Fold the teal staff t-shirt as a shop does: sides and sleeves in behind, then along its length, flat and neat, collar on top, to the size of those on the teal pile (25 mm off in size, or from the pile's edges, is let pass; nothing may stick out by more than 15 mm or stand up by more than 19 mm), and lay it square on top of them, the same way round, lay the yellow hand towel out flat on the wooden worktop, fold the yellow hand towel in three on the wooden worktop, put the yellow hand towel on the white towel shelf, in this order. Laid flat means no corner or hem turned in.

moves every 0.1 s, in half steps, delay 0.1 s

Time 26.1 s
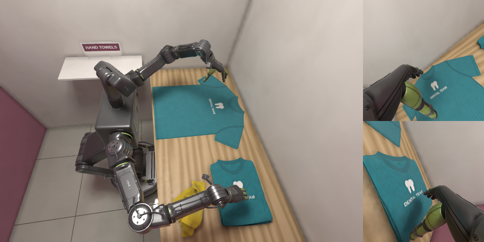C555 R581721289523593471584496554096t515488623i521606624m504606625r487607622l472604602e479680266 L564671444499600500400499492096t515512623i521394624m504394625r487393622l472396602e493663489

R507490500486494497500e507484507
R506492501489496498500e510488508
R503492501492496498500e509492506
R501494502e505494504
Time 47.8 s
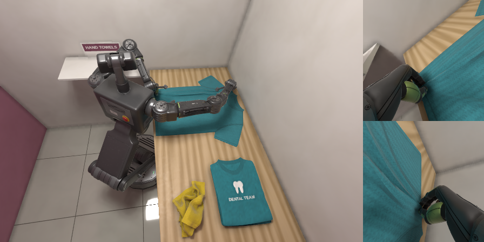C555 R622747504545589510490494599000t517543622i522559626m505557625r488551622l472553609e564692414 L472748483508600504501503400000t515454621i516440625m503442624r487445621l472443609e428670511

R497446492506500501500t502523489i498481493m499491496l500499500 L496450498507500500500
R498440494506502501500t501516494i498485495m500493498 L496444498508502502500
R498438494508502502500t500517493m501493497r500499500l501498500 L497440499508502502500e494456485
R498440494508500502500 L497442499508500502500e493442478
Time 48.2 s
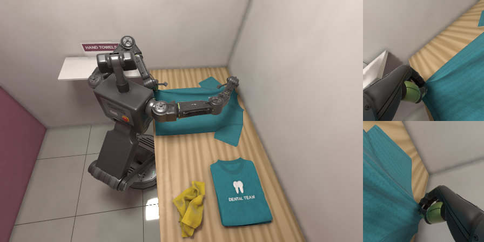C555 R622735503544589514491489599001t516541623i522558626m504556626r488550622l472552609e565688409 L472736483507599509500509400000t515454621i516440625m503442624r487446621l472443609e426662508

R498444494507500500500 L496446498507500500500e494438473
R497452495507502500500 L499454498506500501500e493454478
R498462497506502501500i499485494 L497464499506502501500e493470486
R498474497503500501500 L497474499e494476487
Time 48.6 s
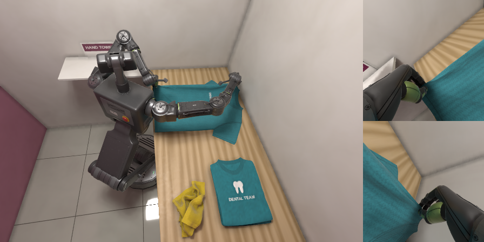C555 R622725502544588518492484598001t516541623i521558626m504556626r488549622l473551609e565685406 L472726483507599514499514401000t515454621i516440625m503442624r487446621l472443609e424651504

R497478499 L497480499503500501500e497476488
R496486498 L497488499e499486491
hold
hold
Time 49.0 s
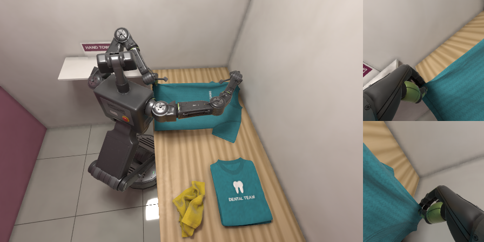C555 R622723502544588519492483598001t516541623i521558626m504556626r488549622l473551609e565684406 L472724483506599515499515401000t515454621i516440625m503442624r487446621l472443609e424648502

hold
hold
hold
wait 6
R499490496506502501500 L498494501503502498500
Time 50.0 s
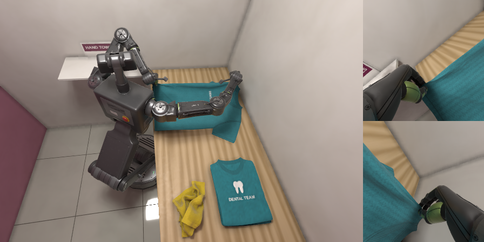C555 R622723502544588519492483598001t516541623i521558626m504556626r488549622l473551609e565684406 L472724483507599515499515401000t515454621i516440625m503442624r487446621l472443609e424648502

R500482490510504500500 L499488503505502497500
R501474484510506500500 L499480506506504498500
R504468481510506500500 L500472507508506502500
R506462477510506500500 L502462511510506500500
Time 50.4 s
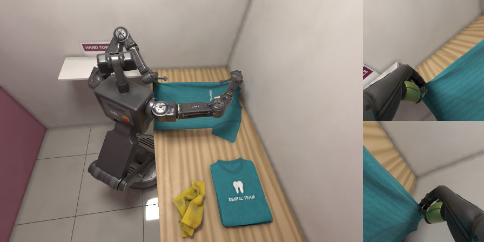C555 R623717499544587524496475597001t516541623i521558626m504556626r488549622l473551609e566684401 L473719485508598520496520402000t515454621i516440625m503442624r487446621l472443609e422646501

R509456470513508501500e501488466 L505456514513508501500e484462480
R510450464514510500500 L506452515514510500500e479448469
R510446462514510500500 L506448515514510500500e476456473
R509446460514512500500 L507448517514510500500
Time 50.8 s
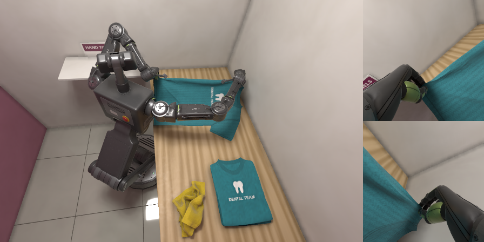C555 R625708492545584529502466594001t516541623i521558626m504556626r488549622l473551609e566682392 L475710488509596528489529405000t515454621i516440625m503442624r487446621l472443609e417637496

R509448460514512500500 L510448518514512500500
R509448460514512500500 L511448519514512500500
R510448457514512500500 L511450519514512500500
R510448454513512501500 L514450520515512497500
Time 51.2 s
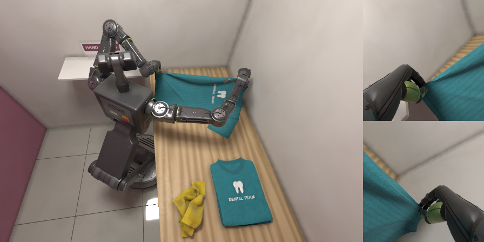C555 R628697483548581534511456589001t515541623i521558626m504556626r488549622l473551609e565682383 L478699493512592537481539410000t515454621i516440625m503442624r487446621l472443609e412633495

R508448456512512499500 L514450520515512497500
R506450455513512498500 L514452520513512498500
R507450454513514498500 L516452520513514498500
R507452454512514497500 L518454519513514498500i504524490e478488493
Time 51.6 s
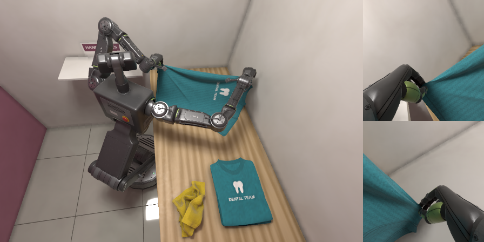C555 R631687473552577536519448583001t515542623i521558626m504557626r488549622l473551609e563683375 L482688498517588545473548417000t515454621i516440625m503442624r487446621l472443609e407631495

R504452453512512497500 L518454519512512497500e481492496
R505454451512514497500 L519454521512514497500t505470481e484504508
R506452452512514497500 L521454520512514497500m501510496l500501500e486506512
R503454454511514498500 L522456521511514495500e487502506
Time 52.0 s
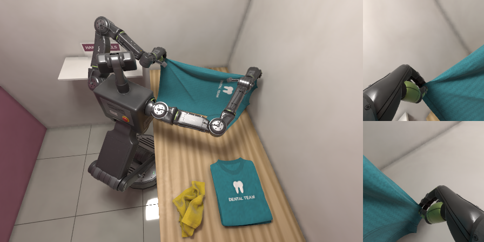C555 R633677463558572538526440576001t515542623i521558626m504557626r488549622l473551609e562686368 L487678502523583551466556424000t516454621i517439625m503442624r487446621l472443609e402631496

R503456452511514498500 L525458522511514495500
R502456450509514496500 L525458522511514495500t505469481m502510495
R501456448509514496500 L528458520509516496500
R499456450509516496500 L531458520509516496500m501511495
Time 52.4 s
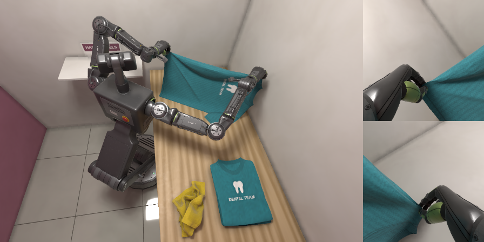C555 R634668452564568536532434568001t515542623i521557626m504557626r488549622l473551609e560688363 L494669507532578554459562433000t516453621i517439625m504442625r487446621l472444609e399631497

R499458450509516496500 L532460522511516495500i503525489r500501500
R498458448509516496500 L534460521511516495500
R497458449508516494500 L535460520508516494500i502526489l501501500e502504503
R496460447508516494500 L540460519508516494500r500501500e505504504
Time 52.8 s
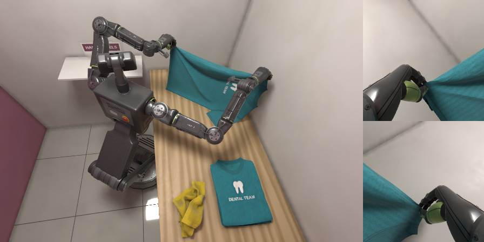C555 R634659440570563533538428558001t515542623i521557626m504557626r488549622l473551609e558690360 L503661512541573555454568443000t519452621i521439626m503446624r487447621l472444609e399633499

R496460447508516494500 L541462518508518494500t502469480i498527488m501508496e509508506
R494460446508518494500 L544462518508518494500l500501500
R493460447508518494500 L544462518508518494500
R491462448508518494500 L547462516507518493500m501506497r500501500
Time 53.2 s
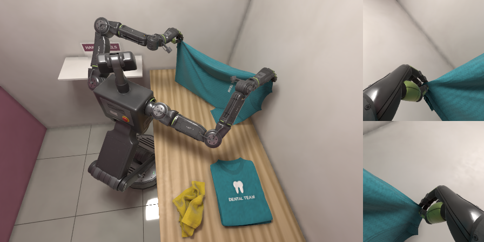C555 R634650427577558526542422547000t515542623i521557626m504557626r488549622l473551609e556692357 L515651516551568553449574455000t520451620i524438626m504448623r487447621l473446609e401635500

R491462448505518494500 L549464515507518493500m501506497
R492464452505516494500 L546468514507516493500
R491470458505514497500 L542472512505516494500e526508502
R491474465503514498500e499504503 L536474510504514495500
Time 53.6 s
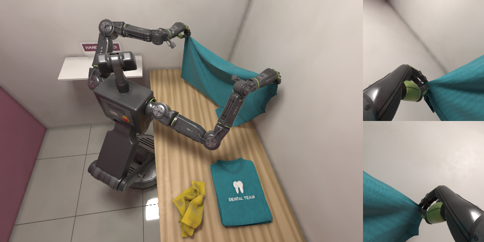C555 R633644417581555520544420540000t514542623i521557626m504557626r488549622l473551609e555692355 L525646519559564549448577464000t520451620i524438626m504448623r487448621l473446609e406637502

R491478470502512496500e501506502 L531480506504512495500
R493482478502508496500 L522486504502508496500
R493488486501506497500 L515488504501506497500i495528488
R494492495
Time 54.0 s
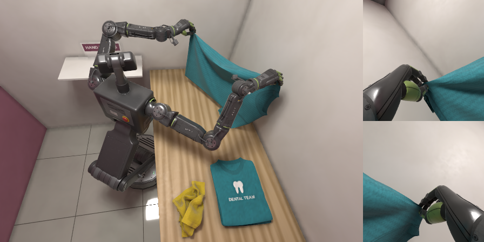C555 R631640412584552515545418535000t514542623i521557626m504557626r488549622l473551609e555693355 L531642520564561546447579469000t520451620i524438626m504448623r487448621l473446609e410639502

Ll500501500
hold
hold
hold
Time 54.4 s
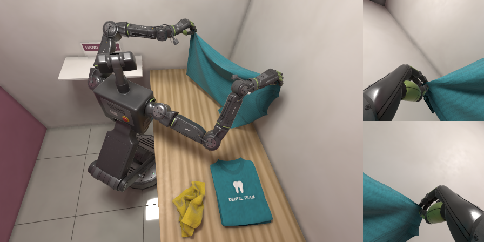C555 R631640412584552515545418535000t514542623i521557626m504557626r488549622l473551609e555693355 L531642520564561546447579469000t520451621i524438626m504449623r487448621l472447609e410639502

hold
R497496499
hold
hold
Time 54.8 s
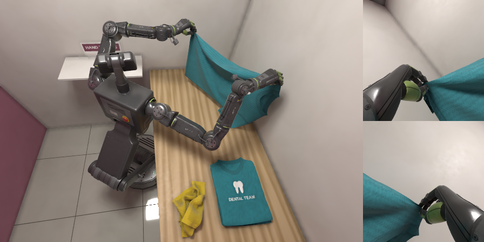C555 R631640412584552515545418535000t514542623i521557626m504557626r488549622l473551609e555693355 L531642520564561546447579469000t520451621i524438626m504449623r487448621l472447609e410639502

R497492499e500498500 L497492499e503492498
R497480499e500486500 L497480499e503480498
R497464499502500499500e499470498 L497466499e503466498
R496452501e500458500 L496454501e503458498
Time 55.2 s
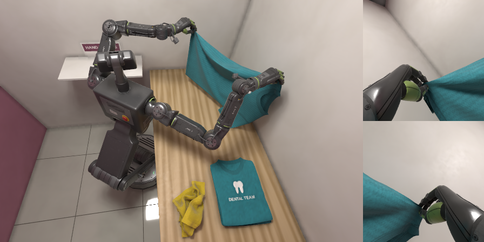C555 R632636412584552515545418535000t514542623i521557626m504557626r488549622l473551609e556690356 L531638520564561546447579469000t520451621i524438626m504449623r487448621l472447609e410635502

R494444499e502452503 L496444501e504454495
R497450499e502456503 L496448498e505456497
R497454499e500458500 L496454498e505458497
R497458499e499460498 L497460499e504460499
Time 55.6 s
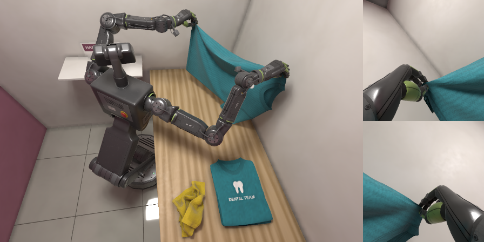C555 R632626412584552515545418535000t514542623i521557626m504557626r488549622l473551609e556680356 L531627520564561546447579469000t520451621i524438626m504449623r487448621l472447609e410625501

R497456499e500460500 L497458499e504460499
R496454498e500458500 L496456498e504458499
R494458499e498460497 L494458499e504458499
R494468499e494466492 L494468499e504462502
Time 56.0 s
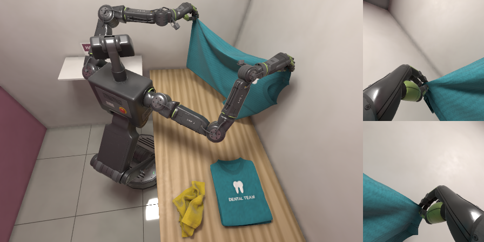C555 R632616412584552515545418535000t514542623i521557626m504557626r488549622l473551609e556671356 L531618520564561546447579469000t520451621i524438626m504449623r487448621l472447609e410616501

hold
L497496499
hold
hold
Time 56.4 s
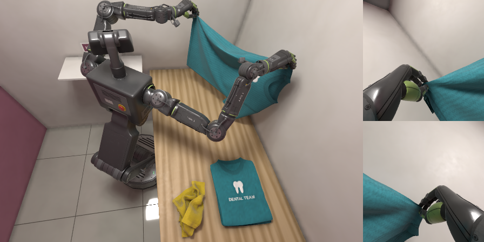C555 R632616412584552515545418535000t514542623i521557626m504557626r488549622l473551609e555669355 L531617520564561546447579469000t520451621i524438626m504449623r487448621l472447609e410614502

hold
hold
hold
hold
hold
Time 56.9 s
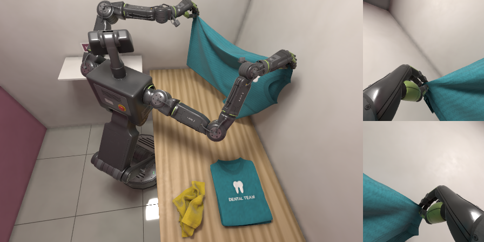C555 R631615412584552515545418535000t514542623i521557626m504557626r488549622l473551609e555668355 L531617520564561546447579469000t520451621i524438626m504449623r487448621l472447609e410614502

hold
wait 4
R496496501 L494498499
R497496502 L493498500 B500500499
R497496507 L491496504500498500500 B500500497
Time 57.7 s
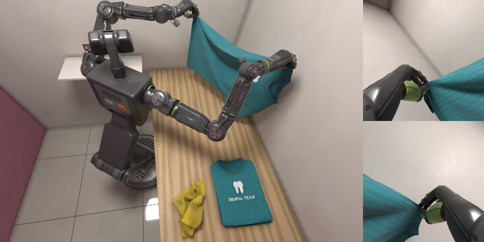C555 R632615412584552515545418535000t514542623i521557626m504557626r488549622l473551609e555668355 L531617520564561546447579469000t520451621i524438626m504449623r487448621l472447609e410614502

R496496508500498500500 L491496504 B500500496
R495496511 L488496503500498500500 B500500495
R495496513500498500500 L486498505 B501499495
R494496516500496500500 L485498506502498499500 B501499494
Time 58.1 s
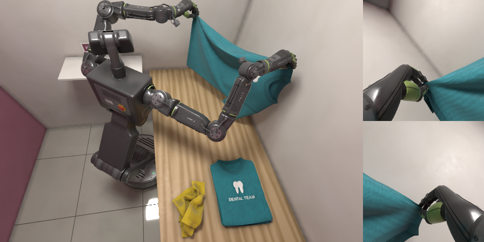C555 R632615412584552515545418535000t514542623i521557626m504557626r488549622l473551609e555667354 L531617520564561546447579469000t520451621i524438626m504449623r487448621l472447609e410614503

R495496521 L485498510500496500500 B500500493
R494496523500496500500 L481498511500496500500 B500500491
R493496524 L476494511500496500500 B501499490
R494496526500496500500 L476496511500496500500 B501499489
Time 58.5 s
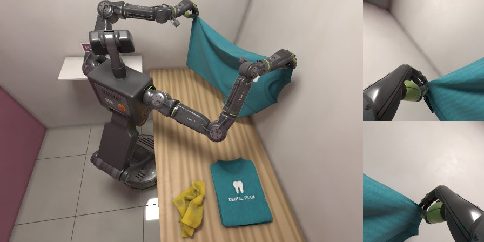C555 R631615412584552515545418535000t514542623i521557626m504557626r488549622l473551609e555666353 L530617521564561546447579469000t520451621i524438626m504449623r487448621l472447609e410614504

R496498529500494500500 L479498512500496500500 B501499489
R494498533502494499500 L476498514500494500500 B501499488
R492496534502496499500 L474496515500494500500e486494500 B501499487
R490496536500494500500 L472496516500494500500e483492500 B500499486
